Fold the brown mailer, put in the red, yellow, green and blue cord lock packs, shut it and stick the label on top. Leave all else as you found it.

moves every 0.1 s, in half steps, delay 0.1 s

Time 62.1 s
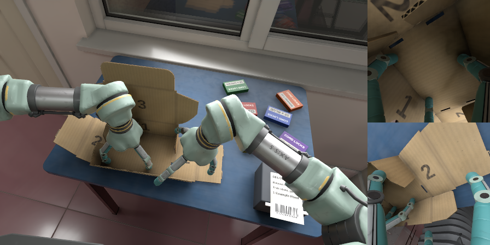C554 R503640318469594510522517404142t500410643i571541647m414549637e570592263 L463652329500600501515499599121t500566646i561465645m439466645e396580313

R499530496507500506500
R499536496510500509500
R499538498508500510500
R498536499504500509500
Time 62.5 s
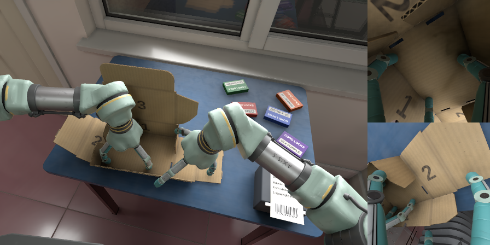C554 R503642318466592516521524405142t500411644i571541647m414549637e572595259 L463652329500600501515499599121t500566646i561465645m439466645e396580313

R498534501498500508500
R498536499
R498536499494500507500i500497501
Ri500496502
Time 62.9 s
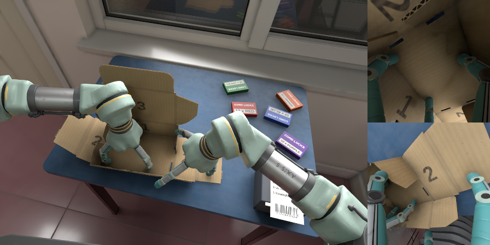C554 R503643318464591521520530407142t500413645i571543646m414549637e573596257 L463651329500600501515499599121t500567646i560466645m439466645e396580313

Ri500494502
Ri501493502
Ri502492501
Rm511494507
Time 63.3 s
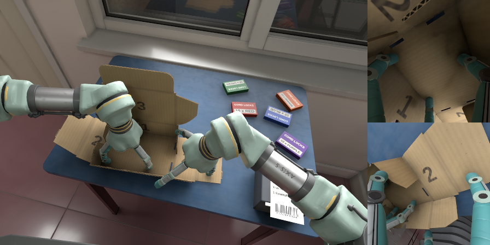C554 R503643318465591521520529407142t500413645i570541647m414549637e573596257 L463651329500600501515499599121t500567646i560466645m439467645e396580313

Ri503492500m514492508
Ri503493499m520489510
Ri503493498m520489508
Ri503494498m519489506
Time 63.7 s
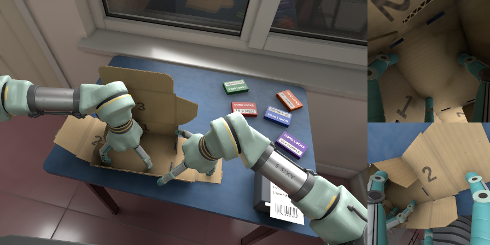C554 R503643318465591521519529406142t500413645i571540646m429541646e573596257 L463651329500600501515499599121t500567646i560466645m439467645e396580313

Rm521488505
Ri501496502m521488503
Ri495493505m521487501
Ri494493506
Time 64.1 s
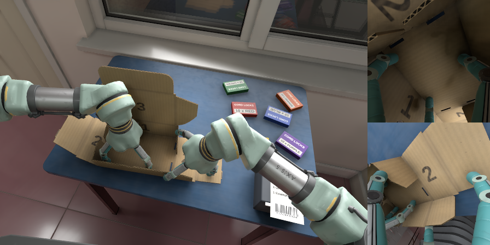C554 R503643318464591522519530407137t500413645i572540645m448530651e573596256 L463651329500600500515499599121t500567646i560466645m439467645e396580313

hold
hold
hold
Ri500501499m496502500
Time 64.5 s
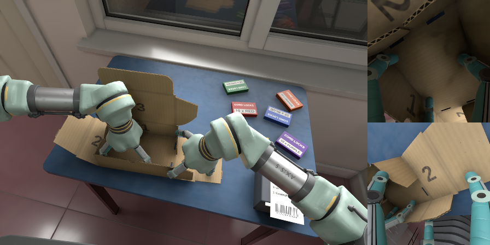C554 R503643318465591521520529406128t500414645i571540648m458525652e573596257 L463651329500600500515499599121t500567646i560466645m439467645e396580313

Ri502503497m488507499
Ri505505495m482510498
Ri504503496m482510497
Ri504502497m488505497
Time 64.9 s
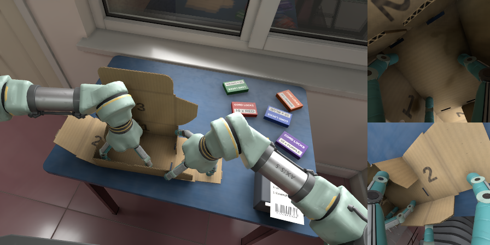C554 R503643318464591522520530407139t500414645i571543645m445533651e573596257 L463651329500600500515499599121t500567646i560466645m439467645e396580313

Ri504500499m503497500
Ri498494504m511493502
hold
hold
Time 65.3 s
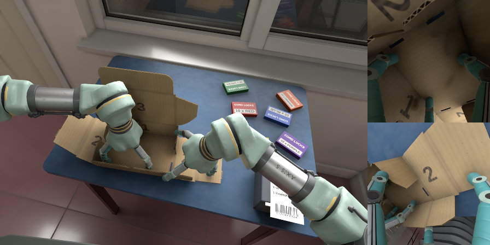C554 R503643318464591522520530407140t500414645i571542645m444533650e573596256 L463651329500600500515499599121t500567646i560466645m439467645e396580313

Ri500499501m509495501
Ri500499501m513493501
Rm517491501
Ri499497503m516491501
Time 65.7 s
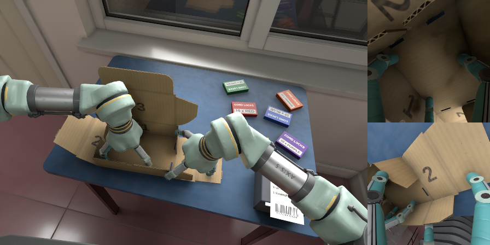C554 R503643318464591521520530407134t500414645i571542646m452529651e573596257 L463651329500600500515499599121t500567646i560466645m439467645e396580313

Ri499496502
Rm504496501
hold
Ri500500499m496502500
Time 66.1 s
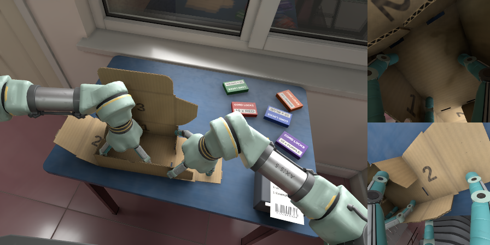C554 R503643318465591521520529407129t500414645i571541647m458525653e573596257 L463651329500600500515499599121t500567646i560466645m439467645e397580313

Ri500500498m485509498
Ri502501497m479512496
Ri501499498m479512495
Ri502498500m489506497
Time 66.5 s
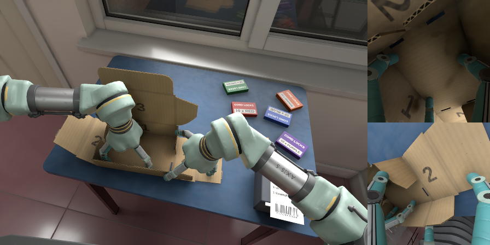C554 R503643318464591522520530407141t500414645i571542645m442535651e573596257 L463651329500600500515499599121t500567646i560466645m439467645e396580313

Ri500495503m504497501
Ri495492505m511493503
Ri494493505m515491503
Ri493494505m520488503
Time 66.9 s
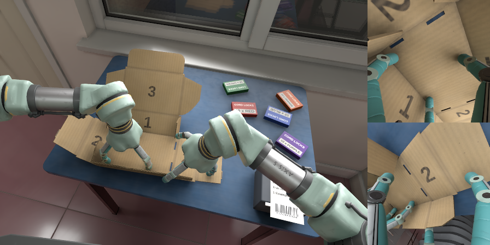C554 R503644318466592519520527406134t500422648i570539646m442535650e572596258 L463651329500600501515499599121t500567646i560466645m439467645e396580313

Ri492495505m520488502
Ri493497504m517489501
Ri496501503m509493501
Ri497503501m499499501
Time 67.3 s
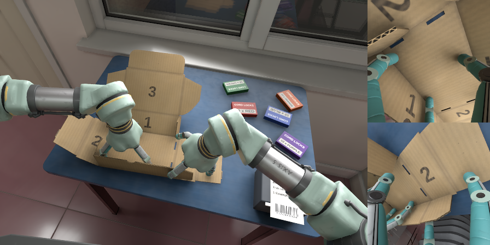C554 R503643318467593518521526406121t500422649i569538649m459526653e572595258 L463651329500600501515499599121t500567646i560466645m439467645e396580313

Ri499505498m488505499
hold
Ri508504495m489506497
Ri508503495m490505497
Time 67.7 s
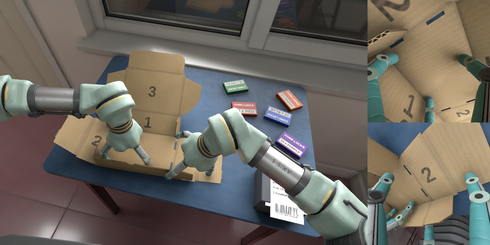C554 R503644318467592518521526406130t500422649i569541648m448532652e572595259 L463651329500600501515499599121t500567646i560466645m439467645e396580313

Ri508502494m493504497
Ri508502494m497501499
Ri508503495m504498501
Ri507503498m506497502
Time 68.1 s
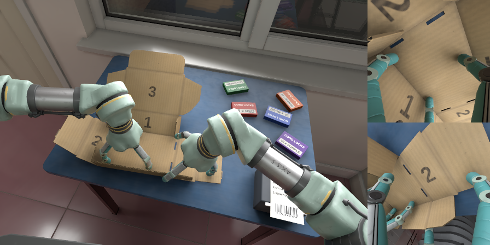C554 R503644318466592518521526406136t500422648i571540644m442535650e572596259 L463651329500600501515499599121t500567646i560466645m439467645e396580313

R498516499501498513500t500496498i500501503m484507496
R501496498499498510500i499501504m480509494
R499468502496498505500
R498438508493498502500m496502498
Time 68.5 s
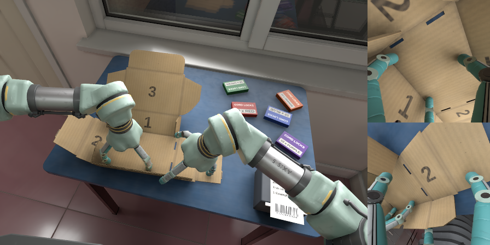C554 R503643318466592517521526406142t500419647i571540647m429541647e572596258 L463651329500600501515499599121t500567646i560466645m439466645e396580313

R495422528484496498500i500501500m502499501
R488432553469492494500
R483462570458490495500i500500499
R481488571458490495500
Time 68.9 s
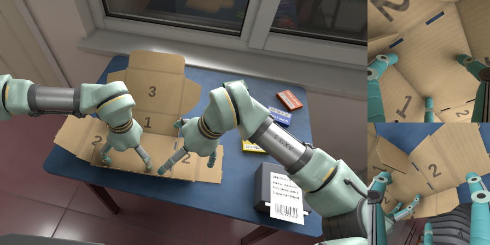C554 R503633322467594507524515404142t500418646i571541647m428541647e569590264 L463651329500600501515499599121t500566646i561465645m439466645e396580313

R488510553468492497500
R495530528
R506536508
R515526498
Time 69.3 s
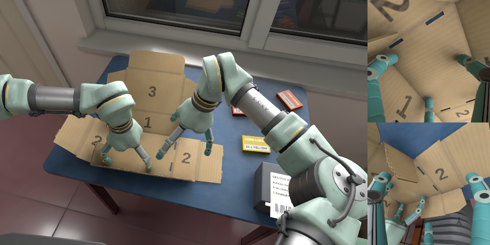C554 R501635330468594489528498404142t500418646i571541647m429541647e558585278 L463651329500600501515499599121t500566646i561465645m439465645e396579313

R524512494
R526500495
R518494501
R502490515
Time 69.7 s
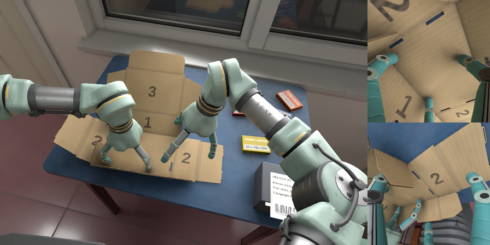C554 R505637329468594489528498404142t500418646i571541647m429541647e560586276 L463651329500600501515499599121t500566646i561465645m439465645e396580313

R494486529
R495486542
R502494540503508503500
R499508527512522509500
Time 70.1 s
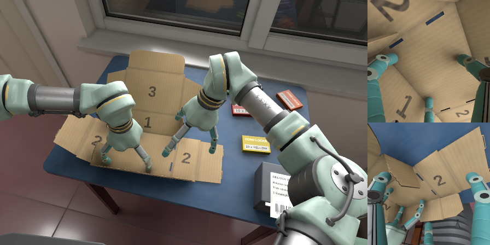C554 R504635334468594489528498404142t500418646i571541647m429541647e556585279 L463651329500600501515499599121t500566646i561465645m439465645e396580313

R495518509517530515500
R494522498518532517500
R493516496513524514500
hold
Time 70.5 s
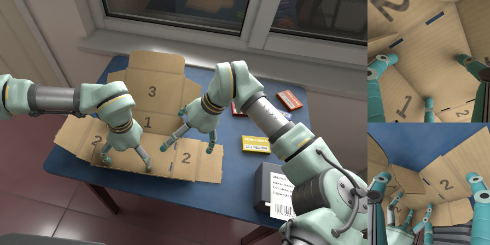C554 R504638336461592502514507401142t500418646i571541647m429541647e560590275 L463651329500600501515499599121t500566646i561465645m439466645e396580313

R496504501503506503500
R498500501
hold
hold
hold
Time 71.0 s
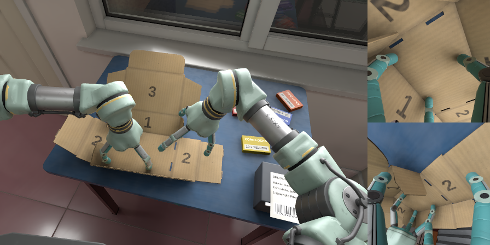C554 R503639336459591506509510401142t500418646i571541647m429541647e562593272 L463651329500600501515499599121t500566646i561465645m439466645e396580313

hold
hold
R498502501
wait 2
Rt500496498m487508492
Rm485509491
hold
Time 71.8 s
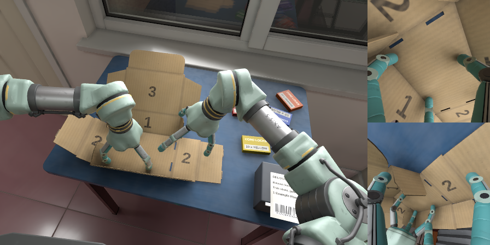C554 R503639336459591505509510401142t500417646i571541647m427542646e562593272 L463651329500600501515499599121t500566646i561465645m439466645e396580313

hold
hold
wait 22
R504498499499500496500
R507496498500502492500
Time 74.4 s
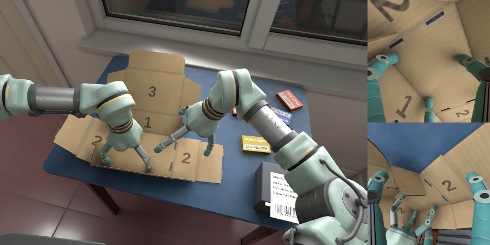C554 R503639336459591505509510401142t500414644i571541647m414549638e562593272 L463651329500600501515499599121t500566646i561465645m439466645e396580313

R508496494499500489500
R503500490499500489500
R499504487496500491500
R497506487496500491500
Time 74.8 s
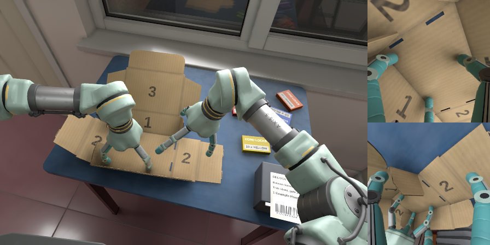C554 R504639335463593505510509401142t500414644i571541647m414549638e562591272 L463651329500600501515499599121t500566646i561465645m439466645e396580313

R496506484496498491500
R496506482498496491500
R495504480
R497506481499494498500t500504502
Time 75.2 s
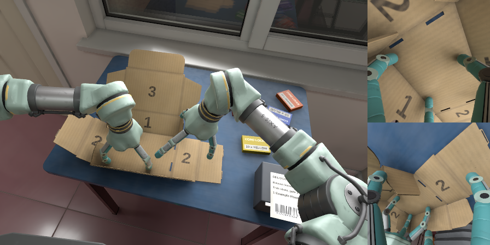C554 R504639332467594504511508401142t500411643i571541647m414549638e562590273 L463651329500600501515499599121t500566646i561465645m439466645e396580313

R499504479500494500500t500508504
R499506479499492502500t500512506
R500506477499492504500t500517508
R498508477499492504500t500518508
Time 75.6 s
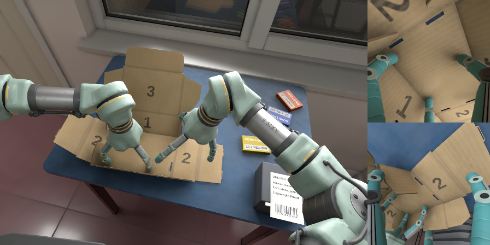C554 R504639329468595505514510401142t500410643i571541647m414549638e565590270 L463651329500600501515499599121t500566646i561465645m439466645e396580313

hold
hold
hold
Rt500514505
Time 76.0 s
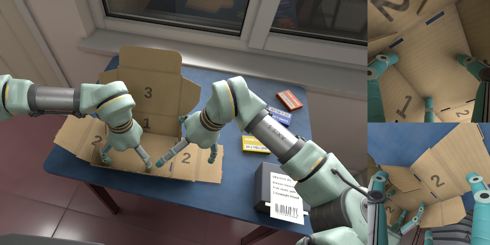C554 R504638328466594507516513402142t500414645i571541647m414549638e566591268 L463651329500600501515499599121t500566646i561465645m439466645e396580313

hold
hold
hold
R497516489
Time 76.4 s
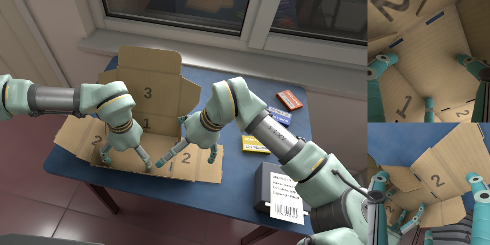C554 R504638327466594508516514402142t500415646i571541647m414549638e566591268 L463651329500600501515499599121t500566646i561465645m439466645e396580313

R495516482492498500500
R494518476492498498500
R491518471
R492520469493500496500
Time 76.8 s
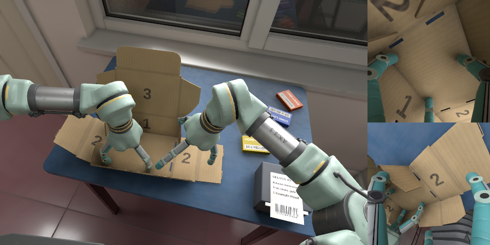C554 R504638326465593509516515403142t500415646i571541647m414549638e568592266 L463651329500600501515499599121t500566646i561465645m439466645e396580313

R490522468493500496500
R491524471493500494500
R493526473493500494500
R494528478495500495500
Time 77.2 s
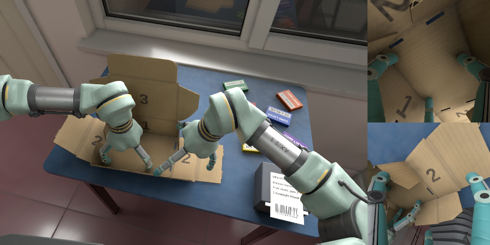C554 R503639322467594511516517403142t500416646i571541647m414549638e569592264 L463651329500600501515499599121t500566646i561465645m439466645e396580313

R494530484497500495500
R496532491502500501500
R497536495505500504500
R498538499504500507500
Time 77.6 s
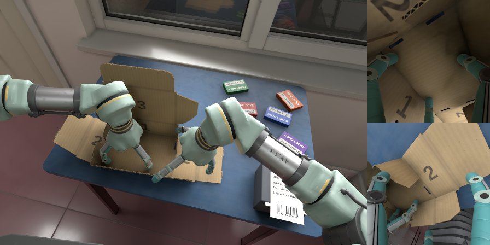C554 R502641319468593516517522404142t500416646i571541647m414549638e570593262 L463651329500600501515499599121t500566646i561465645m439466645e396580313

R496538499500498508500
R498538501496498507500
R496538501492500506500
R496538501491500504500i501499500
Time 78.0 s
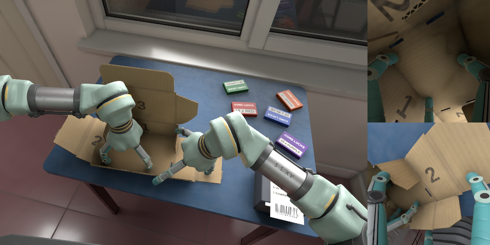C554 R502643320463590523516531406142t500416646i571542646m414549638e573596257 L463651329500600501515499599121t500567646i561466645m439466645e396580313

Ri501497501
Ri501496502
Ri501495502
Ri501493501
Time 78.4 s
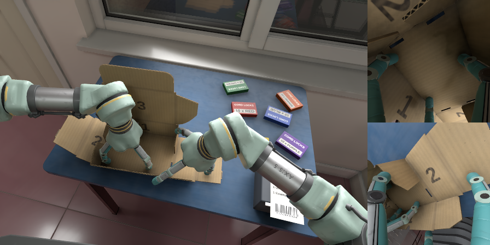C554 R502643320464590524516531406142t500417646i571542647m414549638e573597257 L463651329500600500515499599121t500567646i560466645m439467645e396580313

Ri501493500
Ri504494499m511494507
Ri504494498m510494506
Ri503494498m510495505
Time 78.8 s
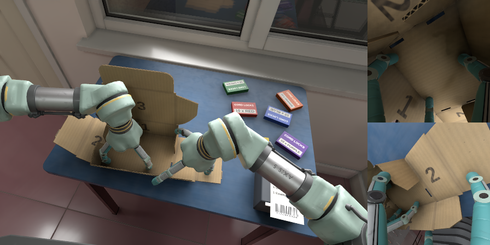C554 R502643320464590524516531406142t500417646i572541646m419547641e573597257 L463651329500600500515500599121t500567646i560466645m439467645e396580313

Ri502494499m507496503
Ri501495500m509495503
R499534504i499495503m510494504
Ri494493505m511493503
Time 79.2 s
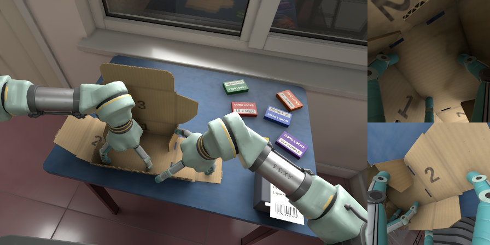C554 R502643319464590523515530406142t500416646i572540644m426543644e572597257 L463651329500600500515499599121t500567646i560466645m439467645e396580313

Ri494494505m511493503
hold
hold
hold
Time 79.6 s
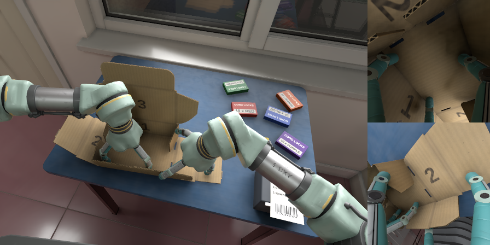C554 R502643320465591523516530406142t500416646i570541647m437537648e572596258 L463651329500600500515500599121t500567646i560466645m439467645e396580313

hold
R499518502
R502502501494498507500
R506482502496500505500
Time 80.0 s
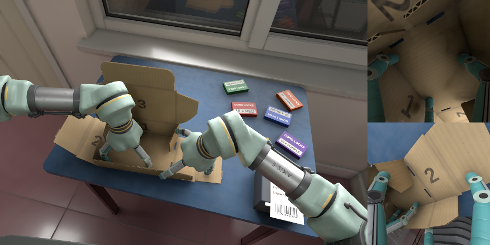C554 R502643320465591523516529406142t500416646i570541647m438536648e572596258 L463651329500600500515500599121t500567646i560466645m439467645e396580313

R507462504i502502498m502499498
R509450511493502502500m499500497
R513448522488502505500i504505498m497500496
R514466539478504513500m499498497
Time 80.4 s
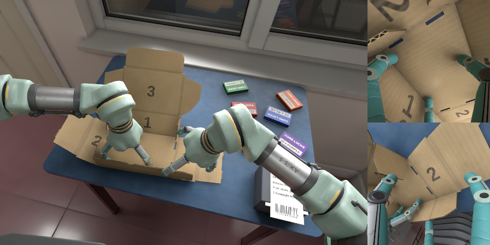C554 R504638320464591521515528405134t500427650i570540647m439536646e573594258 L463651329500600501515499599121t500566646i561465645m439465645e396580313

R511484536479504515500m503497500
Rm504498502
hold
hold
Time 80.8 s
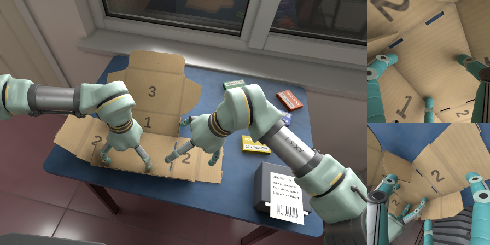C554 R505635325458590513512520403132t500428650i572541647m440534645e571592261 L463651329500600501515499599121t500566646i561465645m439465645e396580313

hold
L498500499500500500500
hold
hold
R499496498 L498500499
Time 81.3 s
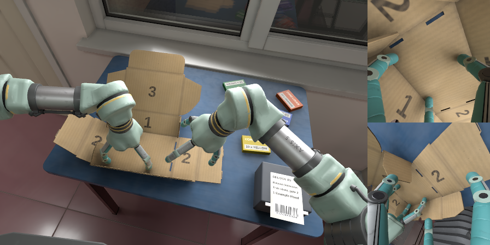C554 R505635325458590513512519403132t500428650i571541647m442533646e571592261 L463651329500600500515500599121t500566647i560465646m440465646e396579313

hold
R498496499498500501500 L497506497t500498500i493504501m506504501
R502498509493500504500 L493524494t500494501i490506502m510505502
R501500521487502509500 L491538494500502500500t500501500i498501501m502501501
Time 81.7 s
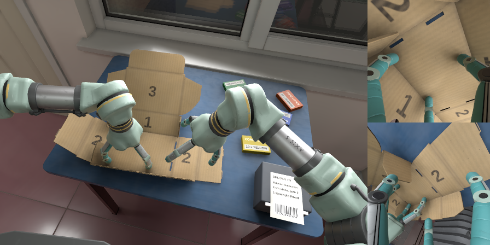C554 R506635325458590513512519403132t500428650i571541647m442533646e571592261 L463651329500600500515500599120t500566647i560466646m440466646e396579313

R497506534482502512500 L491540494
R489510541482502512500 L491540495t500503500i498500501
R481512540 Lt500503500m502499501
R478510534 Lt500504500
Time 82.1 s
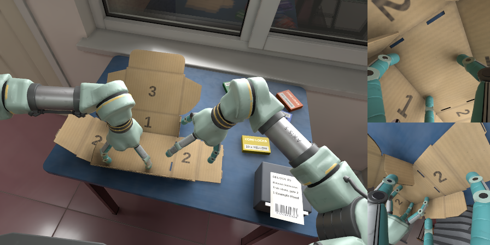C554 R505635329453588506510512401132t500428650i571541647m442533646e568593266 L463651329500600500515500599118t500565647i559467646m440468646e396579313

R484506521 Li498499502m503498501
Lt500505499
Li497500502
Lt500505499i497500502m504498501
